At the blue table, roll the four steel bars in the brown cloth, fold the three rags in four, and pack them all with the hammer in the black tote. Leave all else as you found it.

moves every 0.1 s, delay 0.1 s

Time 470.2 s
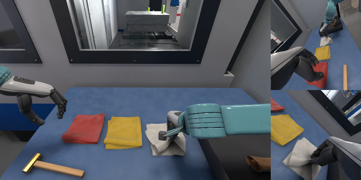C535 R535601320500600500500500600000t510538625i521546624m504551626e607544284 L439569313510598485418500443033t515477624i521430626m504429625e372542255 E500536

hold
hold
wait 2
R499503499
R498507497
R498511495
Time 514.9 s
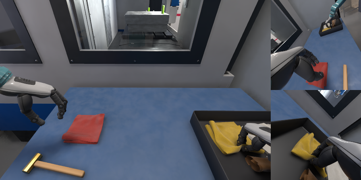C535 R601608314499600509501491600003t515536624i521553625m503556625e637543225 L439569313510598485418500443033t515477624i521430626m504429625e372543255 E500536

R500499500t500478500i499526499m501518500
R500499499500499499500t500488500i500514499m501511499
R500499499i500504500
R500499499m500503500
R500499499
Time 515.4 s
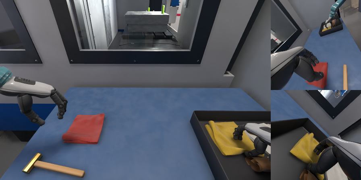C535 R601608314500600509500491600045t515517624i521577625m504576625e637543224 L439569313510598485418500443033t515477624i521430626m504429625e372543255 E500536

R501499499
R501499499
R500499500
R499499500
hold
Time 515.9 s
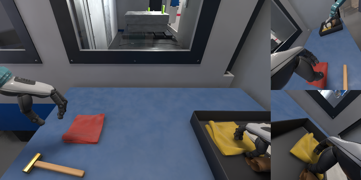C535 R601607313500600509500491600045t515517624i521576625m504577625e637543224 L439569313510598485418500443033t515477624i521430626m504429625e372543255 E500536

hold
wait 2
R500497500
R500493500
R500488500
R500484501
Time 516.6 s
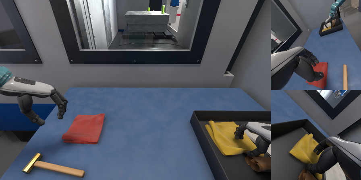C535 R601604313500600509500491600045t515517624i521576625m504577625e637543223 L439569313510598485418500443033t515477624i521430626m504429625e372543255 E500536

R498480502499500500500
R496477503499499500500
R493475505500498500500
R490473507500497500500
R486473509500495500500
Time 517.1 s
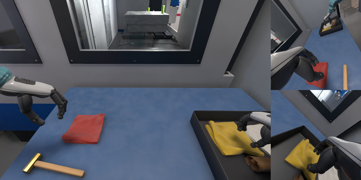C535 R598592316500600508498492600045t515517624i521576625m504577625e637542225 L439569313510598485418500443033t515477624i521430626m504429625e372543255 E500536

R484473511500494500500
R483477511500494500500
R485480510500495500500
R489485508500496500500
R492489506
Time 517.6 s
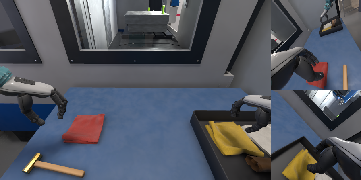C535 R591580321499600508488492599045t515517624i521576625m504577625e637541233 L439569313510598485418500443033t515477624i521430626m504429625e372542255 E500536

R496495503500499500500
hold
R500500500
hold
R499500500500499500500t500503500i500498500m500498500 Lt500503500i500497500m500497500
R495500501500497500500m500499500 L499501500500499500500t500505500i500495500m500495500
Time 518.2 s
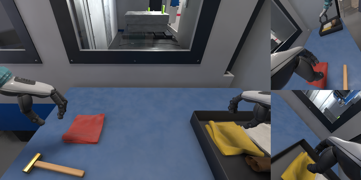C535 R589579321499600508487492599044t515517624i521576625m504576625e636540235 L439569313510598485418500443033t515477624i521429626m504429625e372543255 E500536

R489499502500495500500t500511499i500494499m500497499 L498501499500498500500
R482499503500493500500t500501500i500499500m499500500 L497502499500497500500
R476499503500490500500t500507500i500495500m500497500 L496503498500496500500
R469499504500487500500t500497501i500501501m500499501 L495504498499495500500
R464498505500485501500 L494504497499494500500
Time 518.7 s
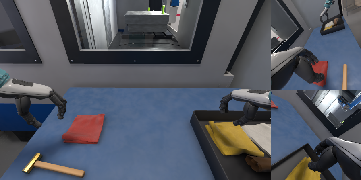C535 R579579323498600508471492595033t515524624i521571625m504573625e635540242 L438570313510598486422499438042t515482624i521425626m504425625e371543252 E500536

R461498506500484501500 L494505497500494500500
R461498506500483500500t500498500 L494505497500493500500
R461498506500483500500 L494505498500493500500
R461498506500484501500e487497529 L494505497499493500500
R461498506500484501500e486496528 L494505497499494500500
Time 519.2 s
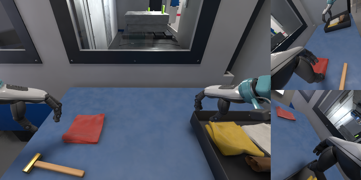C535 R558577326495600507444492583038t515521624i521573626m504574625e630539257 L435573311512598486430499429042t515482624i521425626m504425625e369542246 E500536

R461498506501483500500e483497529 L494505497500494500500
R460499506500484500500e481498530 L494505497500493500500
R459501506500484500500 L494506497499493499500
R458502507500484500500 L494507497499493499500
R457503506500485500500 L493507497499493500500
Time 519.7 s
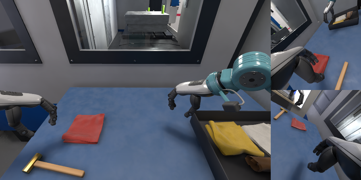C535 R536577330494600505422492562038t515520624i521573626m504574625e619539273 L432576310515598487439498421042t515482624i521425626m504425625e367542240 E500536

R455505506500486500500 L493508496499492501500
R453507506500486500500 L494509496499492500500
R453507507500485500500e463502528 L494509496500492500500
R453506507500485499500e462501525 L493509495500492500500
R453506506500486499500e458503524 L494509495499491500500
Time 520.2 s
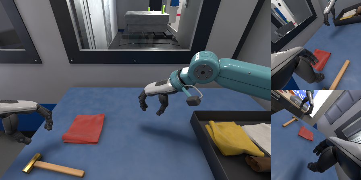C535 R512581333494600502408493539038t515520624i521573626m504574625e600540289 L428581308516598488452497412042t515482624i521425626m504425625e366541234 E500536

R453508506500486500500e456506521 L494510496499491500500
R453508507500486500500 L494510497499492500500
R454509506500487499500 L493510495499492500500
R455511505501488499500 L494511495499492500500
R457513505501489500500 L494511495499492500500
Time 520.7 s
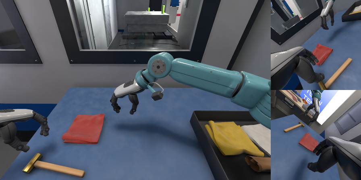C535 R487585336495600500401495515038t515520624i521573626m504574625e575544298 L425586305518598488466495406042t515482624i521425626m504425625e366540229 E500536

R460515505500491500500 L494512495500492500500
R463518504500493499500 L494514494500492500500
R466520504501495499500 L495515493500493500500
R471522503501496499500 L495515494500494500500
R477523503501497499500 L496515495500495500500
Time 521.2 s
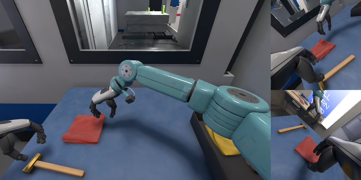C535 R468595339497600499400497502038t515520624i521573626m504574625e551550298 L422594302519598491479495402042t515482624i521425626m504425625e366539224 E500536

R482522502 L497515495500496500500
R488519501500499500500 L498513496
R492516501 L499510496500499500500
R496512501 L500507498
R498508501 L499506499
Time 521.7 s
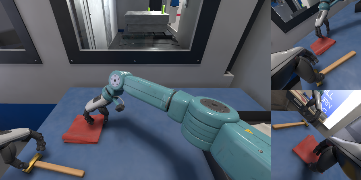C535 R462605339497600499400497500038t515520624i521573626m504574625e541554295 L421600301520598491483495402042t515482624i521425626m504425625e366539222 E500536

R500505500 L500503499
hold
R500500500
hold
hold
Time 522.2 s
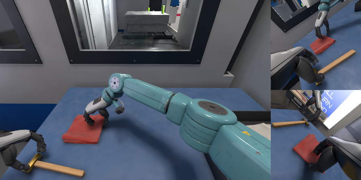C535 R462606339497600499400497500038t515520624i521573626m504574625e540555295 L421600300520598491483495402042t515482624i521425626m504425625e366539222 E500536

hold
L499500501
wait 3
R500504500
R500508500501500499500e500500500
R500509500
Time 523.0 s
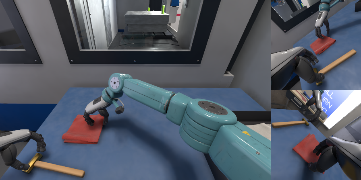C535 R462607339497600499400497500038t515520624i521573626m504574625e540555295 L421600301520598491483495402042t515482624i521425626m504425625e366539222 E500536

R501508501
R501509500
R500509500
hold
R500502500
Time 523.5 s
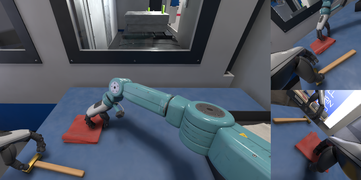C535 R462611339498600500400498500038t515520624i521573626m504574625e539557295 L421600300520598491483495402042t515482624i521425626m504425625e366539222 E500536

hold
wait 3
R500502500
R500503500
R500504500
R500505500
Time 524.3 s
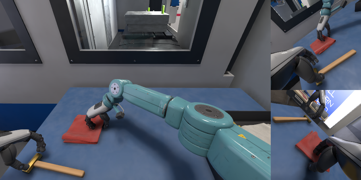C535 R462612339498600500400498500038t515520624i521573626m504573625e539557294 L421600300520598491483495402042t515482624i521425626m504425625e366539222 E500536

Ri500501500 L500500500
hold
hold
R500504500500500500500t500505500i500495500m500496500
R499504500500500501500
R497504500500500502500t500505500m500496500
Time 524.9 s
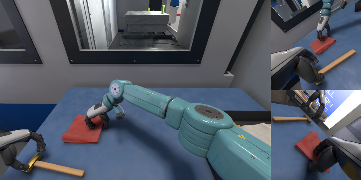C535 R462612339496600500400496500032t515523625i521569625m504570625e540558295 L421600300520598491483495402042t515482624i521425626m504425625e366539222 E500536

R497505500t500505500i500495500m500496500
R496505500500500501500i500495500m500496500
R495504500500500502500t500506500i500495500m500496500
R495504500t500507500i500495500m500496501
R495504500t500507499i500495500m500496500
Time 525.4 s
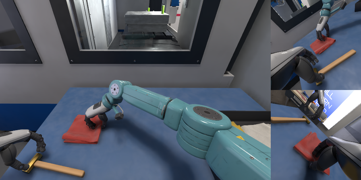C535 R460612340494600500400494501023t515525625i521562625m504564625e538558294 L421600300520598491483495402042t515482624i521425626m504425625e365539222 E500536

R495505500500500502500t500508499i500495500m500495500
R494504500t500507499i500494500m500495500
R496504500t500506500i500494500m500495500
Rt500505500i500494500m500495500
Rt500506500i500494500m500495500
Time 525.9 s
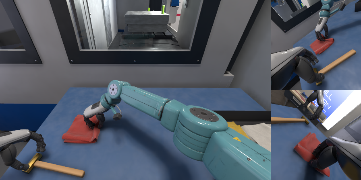C535 R458612340492600500400492501010t515531625i521555626m504557625e536558293 L421600300520598491483495402042t515482624i521425626m504425625e366539222 E500536

Rt500508499i500493499m500495500
Rt500509499i500493498m500495500
Rt500505499m500495500
Ri499497499m500494500
Rt501512497i499494498m500497498
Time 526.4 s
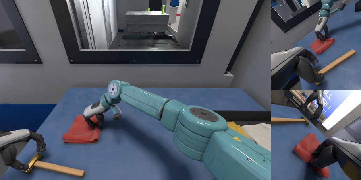C535 R458612340492600501400492501005t515531626i522551626m504551626e536558293 L421600300520598491483495402042t515482624i521425626m504425625e366539222 E500536

Rt502524492i498487494m500495496
Rt503534486i498480490m501492494
Rt504536485i497479490m501490495
hold
hold
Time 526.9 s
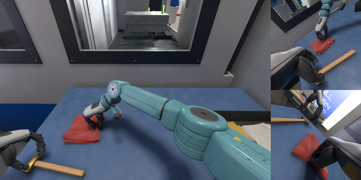C535 R458612340492600500400492501000t515534625i522548625m504548624e536558293 L421600300520598491483495402042t515482624i521425626m504425625e366539222 E500536

R500502500t504536485i497480490
Rt504536484m501491495
R500500500
R500496500499500501500
R499490500
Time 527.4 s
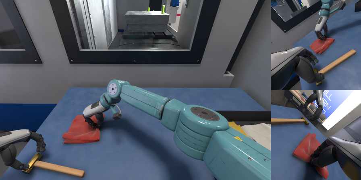C535 R458611339492600500400492501000t515534625i521548625m506548624e537558293 L421600300520598491483495402042t515482624i521425626m504425625e366539222 E500536

R498485500
R497482499
R497481499
R497482499
R497485499e500486502
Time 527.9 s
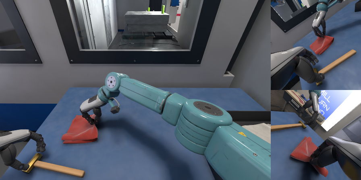C535 R456602339491600500400491501000t515534625i521548625m506548624e537553294 L421600300520598491483495402042t515482624i521425626m504425625e366539222 E500536

R497489499
R498492500
R499496500
R500498500
hold
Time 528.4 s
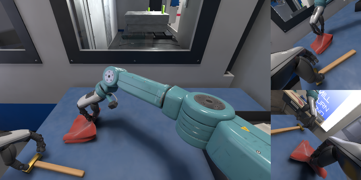C535 R455598339491600500400491501000t515534625i521548625m506548624e537550295 L421600300520598491483495402042t515482624i521425626m504425625e366539222 E500536

hold
hold
hold
hold
R501501500
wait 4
R500496500500501500500
R500491499
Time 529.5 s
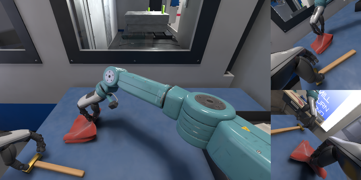C535 R456598339491600499400491501000t515534625i521548625m506548624e538550295 L421600300520598491483495402042t515482624i521425626m504425625e366539222 E500536

R500486499500501500500
R500481499500502500500
R500476499
R501472499500502500500
R502470499500503500500
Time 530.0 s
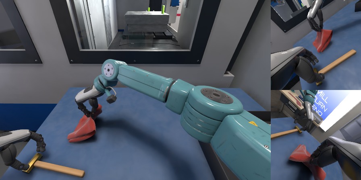C535 R456588338491600500400491504000t515534625i521548625m506548624e540544296 L421600300520598491483495402042t515482624i521425626m504425625e366539222 E500536

R505470499500504500500
R508471499500505500500e515480503
R512471500500506500500
R515471499500506500500
R519472499500507500500
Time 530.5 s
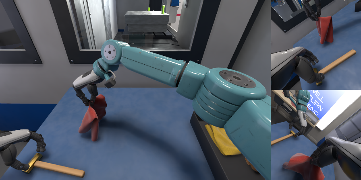C535 R460573338491600501401491513000t515534625i521548625m506548624e548535298 L421600300520598491483495402042t515482624i521425626m504425625e366539222 E500536

R524475500500509500500
R528478500500510500500
R531482501500511500500e534483499
R534486501499511500500e535483497
R538490501499512500500e539489495
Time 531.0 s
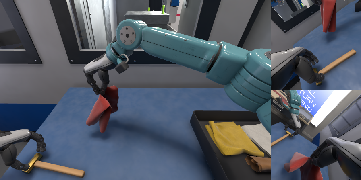C535 R474561338491600503405491530000t514534625i521548625m506548624e566526298 L421600300520598491483495402042t515482624i521425626m504425625e366539222 E500536

R541494501500513500500e540490493
R542496502500514500500
R543497502499514500500
R543497501499513499500
R544497501500513499500
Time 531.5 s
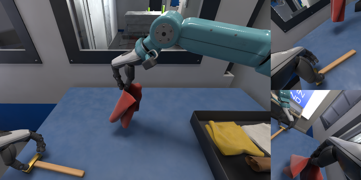C535 R496558339492600505415491552000t514534625i521548625m506548624e587522292 L421600300520598491483495402042t515482624i521425626m504425625e366539222 E500536

R543496502500514500500
R543497502500514500500e531495483
R543497502499514499500e530494481
R543497501499514499500e528496481
R543497501500513500500e526499481
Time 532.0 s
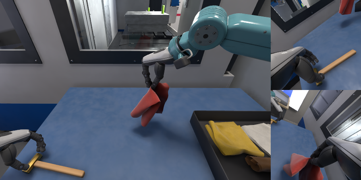C535 R519556339494600506431491572000t514534625i521548625m506548625e603520283 L421600300520598491483495402042t515482624i521425626m504425625e366539222 E500536

R543498502500513500500
R543498502500512500500
R543499501500512499500
R543499501499512499500
R543500501499511500500e519502479
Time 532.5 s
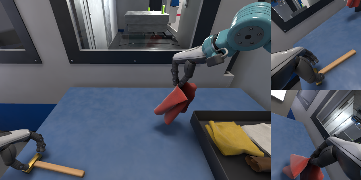C535 R542555340495600508450491586000t513534625i521548625m506549625e616522272 L421600300520598491483495402042t515482624i521425626m504425625e366539222 E500536

R543500501500511500500
R543500501500511499500
R543500501500511499500
R543499502500511500500
R543500501500511500500
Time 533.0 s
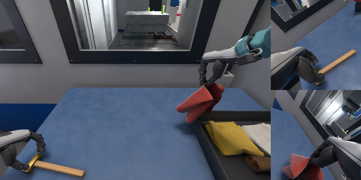C535 R565555340497600508468491594000t513534625i521548625m507549625e625525261 L421600300520598491483495402042t515482624i521425626m504425625e366539222 E500536

R543500501500511500500
R543500501500510499500
R543500501500509499500
R542501501500508500500e507504484
R541502501500507500500e507503485
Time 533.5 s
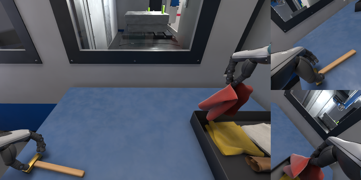C535 R588555341499600509485491599000t513534625i521548625m507549625e630529252 L421600300520598491483495402042t515482624i521425626m504425625e366539222 E500536

R540501500500506500500
R539502500500505499500
R539503501500504499500
R539503501500503500500
R539502500500503500500
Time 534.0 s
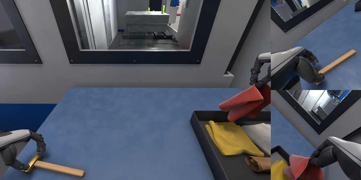C535 R609557341500600509495491599000t513534625i521548625m507549625e633532246 L421600300520598491483495402042t515482624i521425626m504425625e366539222 E500536

R538502500500503500500
R537504501500503499500
R535506501500503499500
R532509501
R529512501500501500500
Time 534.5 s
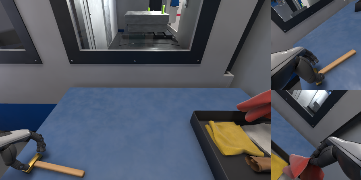C535 R629559341500600509500491600000t513534625i521548625m507549625e634534244 L421600300520598491483495402042t515482624i521425626m504425625e366539222 E500536

R524512501500501500500
R518511501
R512509500
R508508500
R505505500
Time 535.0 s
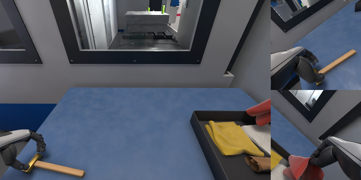C535 R639565342500600509501491600000t513534625i521548625m507549625e634536244 L421600300520598491483495402042t515482624i521425626m504425625e366539222 E500536

hold
hold
hold
hold
hold
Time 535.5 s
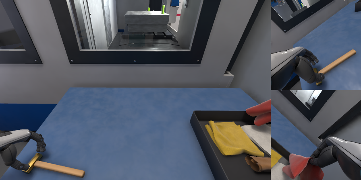C535 R640566342500600509501491600000t513534625i521548625m507549625e634536244 L421600300520598491483495402042t515482624i521425626m504425625e366539222 E500536

R499499501
hold
R500499500
hold
hold
hold
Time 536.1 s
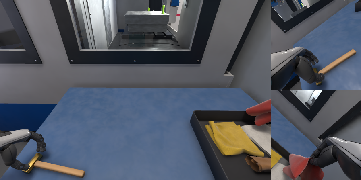C535 R640565342500600509501491600000t513534625i521548625m507549625e634536244 L421600300520598491483495402042t515482624i521425626m504425625e366539222 E500536

hold
hold
hold
hold
hold
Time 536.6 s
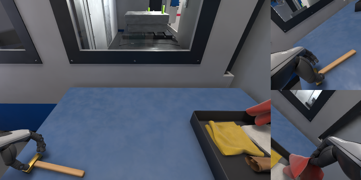C535 R640565342500600509501491600000t513534625i521548625m507549625e634536244 L421600300520598491483495402042t515482624i521425626m504425625e366539222 E500536

hold
hold
hold
R500503503
R500508506
